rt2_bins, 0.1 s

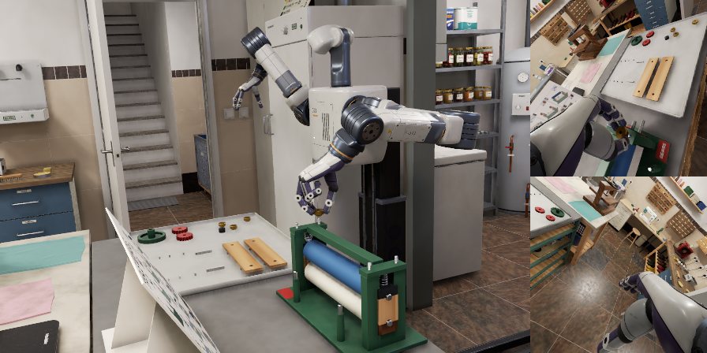R 193 -596 379, 0 0 -100, 100 0 0, 96, tips 15 -12 123, 21 106 124, 4 106 125, -13 107 122, -28 104 102. L 435 547 200, -1 0 -100, -79 61 1, 16, tips 16 -30 124, 24 -61 125, 6 -62 125, -10 -43 56, -22 -41 51. Base. Camera 914 1488 501, -34 -92 -20, -93 36 -6

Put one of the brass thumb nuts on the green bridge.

0 128 128 128 128 128 128 0 128 128 128 128 128 128 128 128 128 128 128 128 128 128 128 128 128 126 128 128 128 251 128 128 128 128 128 128 128 128 128 128 128 128 128 128 128 128 128 128
